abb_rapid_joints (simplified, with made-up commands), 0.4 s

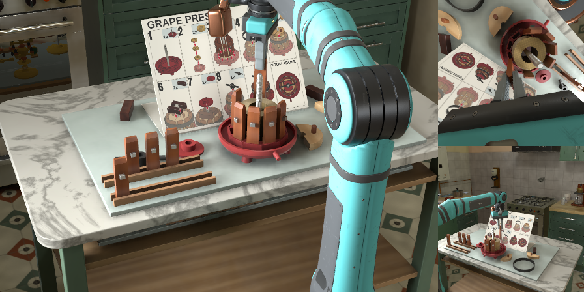R joints 21 -7 96 0 90 -58, 552 -192 202, 0 0 -100, -59 81 0, 10. Camera -651 798 914, 69 -50 -52, -58 -81 1
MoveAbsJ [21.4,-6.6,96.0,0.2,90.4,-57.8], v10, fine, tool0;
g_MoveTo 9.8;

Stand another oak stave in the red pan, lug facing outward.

MoveAbsJ [22.3,-7.1,101.2,0.2,85.6,-63.2], v150, fine, tool0;
g_MoveTo 0.0;
